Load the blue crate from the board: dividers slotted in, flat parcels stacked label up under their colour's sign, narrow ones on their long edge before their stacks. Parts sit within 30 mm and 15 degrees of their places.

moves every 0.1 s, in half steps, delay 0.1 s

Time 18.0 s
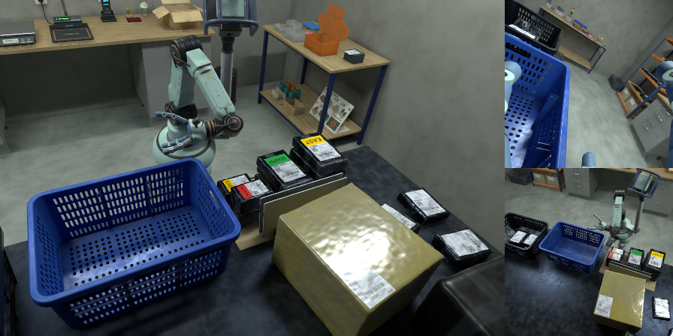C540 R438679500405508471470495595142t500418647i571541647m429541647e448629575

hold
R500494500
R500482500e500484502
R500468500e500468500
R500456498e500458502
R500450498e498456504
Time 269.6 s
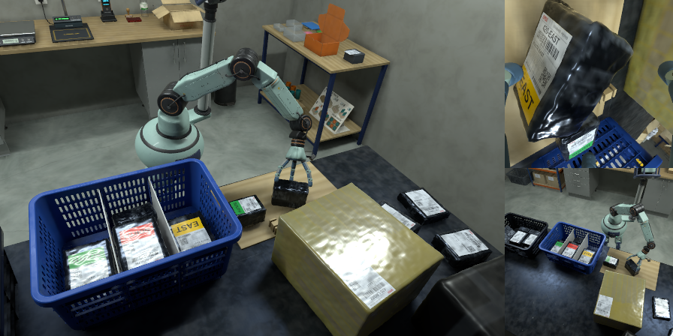C540 R564745527492581442489442419142t500421646i571541646m431540646e504637572

R498498480544500494500t500499500
R496502480544500494500t500502500i499499500m501499500
R496510482542500494500t500507502i493496502m508495502
R498522486542500494500t500502500i499500500m501499500
R498534490540500494500t500501500m499501500
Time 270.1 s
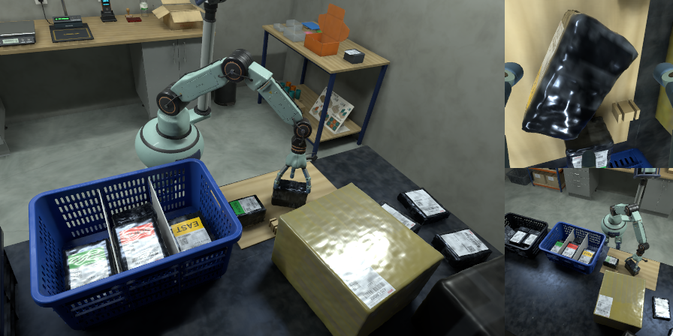C540 R564746522497598483486483402136t500423647i566538647m436537647e498636558

R498544494528500496500i503502499
R500546498512500498500i502501499
R500530500504500498500m499501500
hold
hold
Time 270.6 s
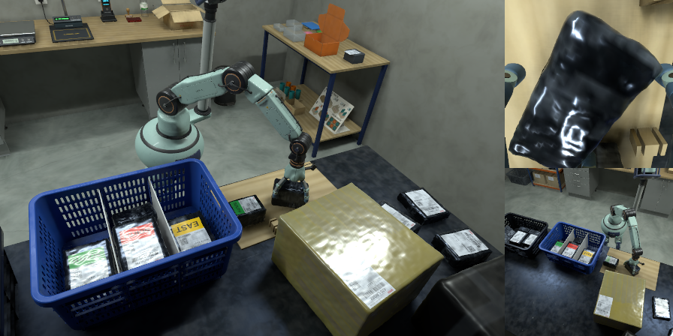C540 R564756521500600500486500401139t500422647i567539647m433539647e500642553

hold
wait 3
R502500502
hold
hold
hold
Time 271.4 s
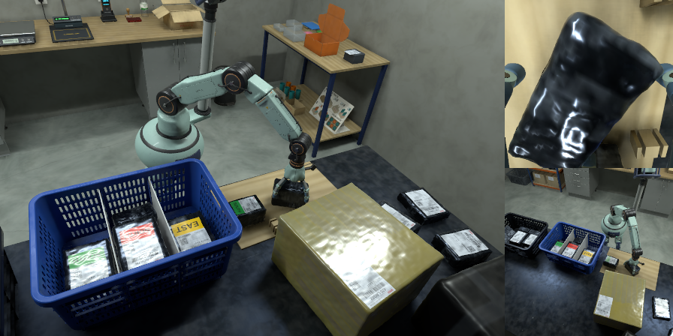C540 R564756522500600500486500401140t500422647i567539646m432539647e500642553

Rt500512500i489494500m510494500
hold
Rt500511500i490494500m509494500
Rt500506500i490494500m509495500
Rt500504500i490494500m509495500
Rt500504500i490494500m509495500
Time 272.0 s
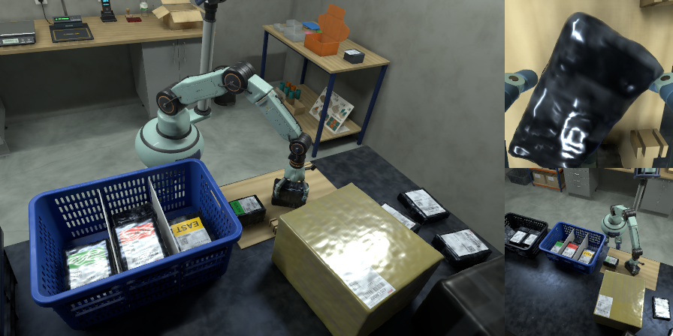C540 R564756522500600500486500401113t500435647i555532647m444532647e500642553

Rt500497500i490494500m499500500
Rt500510501i485490500m514491500
Rt500527499i470481494m532480494
Rt500541495i461474486m546472485
Rt500541494i467474487m535474487
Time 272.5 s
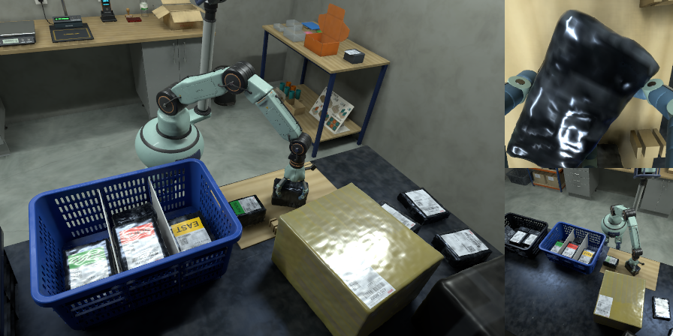C540 R564756522500600500486500401086t500437647i535527646m463527647e500642553

Rt500553487i471468483m528469484
Rt500548489i480466485m516468487
Ri482464486m515466488
hold
R500490500i485464486m513466488
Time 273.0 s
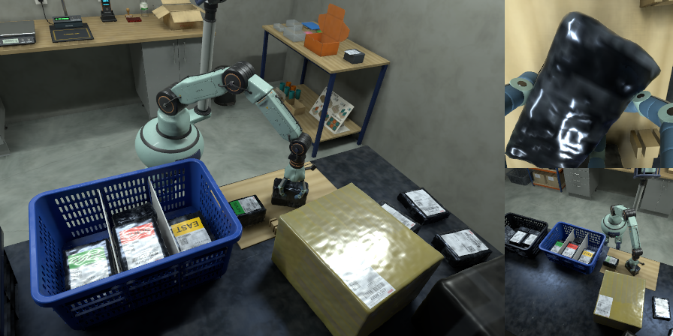C540 R564756522500600500486500401074t500437646i524527644m476526644e500642553

R500476500t500548491i486464486m512466488
R498450498i488463487m511465489
R496418498i489463487m510465489
R494398498i490462487m508465489
R494392498
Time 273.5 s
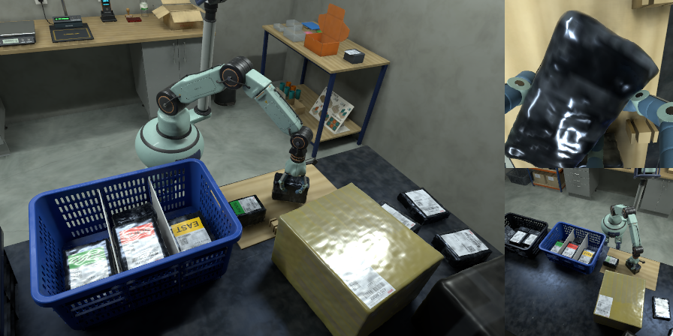C540 R564745521500600500487500401074t500436645i525525645m475525645e497637554

R490396496i491462487m507464489
R482398494498498502500
R468402490498494502500
R452410488496490500500
R438418484494488500500
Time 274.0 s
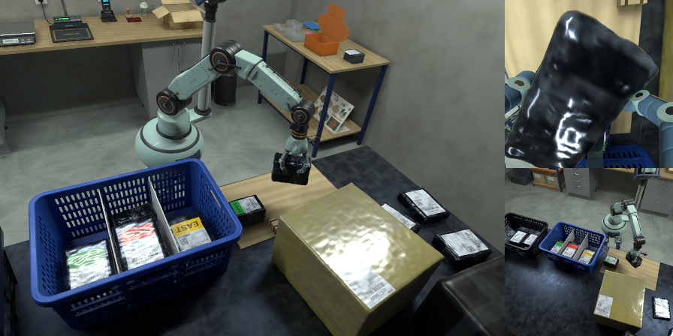C540 R560717520500600499489499401074t500436645i525525645m475524645e486624558

R426428480492484500500
R416442476492482500500
R412452476492480502500
R408458476492480502500
R406462474492480500500
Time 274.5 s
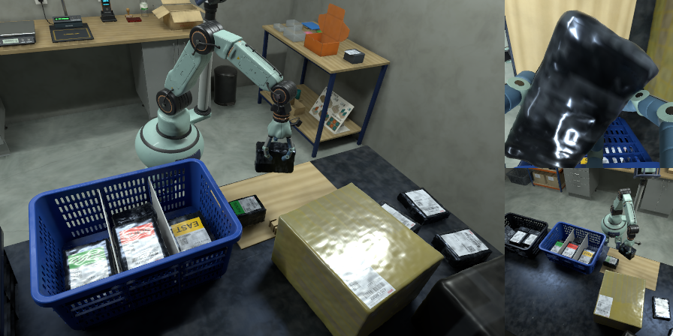C540 R537698513502600491507491401074t500436645i525525645m475524645e464607565

R404468474492480500500
R404472474494482502500
R404476474496484504500
R402478472498484502500
R402484470500484502500
